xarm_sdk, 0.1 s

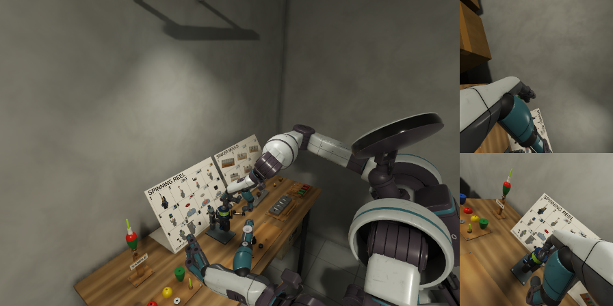R 641 181 176, 2 0 -100, 96 28 2, 25, tips 24 27 133, 25 90 135, 9 54 93. L 450 531 409, 68 -72 12, -72 -65 24, 119, tips 21 14 152, 30 -130 154, 6 -130 154. Base. Camera 170 866 817, 54 -73 -41, -81 -58 -3
right.set_servo_cartesian([641.1, 180.6, 176.4, 179.1, 0.1, 106.1])
right.set_gripper_position(176)
right.move_thumb(23.7, 27.1, 133.2)
right.move_index(24.7, 89.8, 135.4)
right.move_middle(8.8, 54.4, 92.8)
left.set_servo_cartesian([450.1, 530.9, 409.2, 62.3, -74.5, 70.5])
left.set_gripper_position(850)
left.move_thumb(21.5, 13.6, 151.9)
left.move_index(29.9, -129.7, 153.6)
left.move_middle(5.8, -130.2, 154.5)
base.move(0.0, 0.0, 0.0)

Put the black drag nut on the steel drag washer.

right.set_servo_cartesian([596.9, 168.9, 139.1, 178.8, 0.4, 106.7])
right.set_gripper_position(177)
right.move_thumb(23.8, 26.6, 133.7)
right.move_index(24.6, 89.9, 135.4)
right.move_middle(8.8, 54.4, 93.0)
left.set_servo_cartesian([450.4, 530.7, 408.8, 62.5, -74.5, 70.3])
left.move_thumb(21.3, 13.5, 151.9)
left.move_index(29.9, -129.5, 153.6)
left.move_middle(5.8, -130.1, 154.5)
base.move(-0.1, 0.0, 0.0)
